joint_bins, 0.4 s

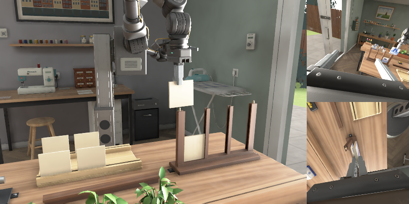R joints 14 139 -60 112 -35 31 85, 186 -676 333, 4 1 -100, -19 98 0, 6. L joints 69 42 -61 143 -30 -32 -86, 442 16 439, 44 -89 -12, -90 -44 -4, 110. Torso joints 800. Base. Camera -54 -1569 461, 16 96 -22, 99 -16 0

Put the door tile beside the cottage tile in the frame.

85 119 181 87 121 154 142 0 128 128 128 128 128 128 128 255 128 128 128 128
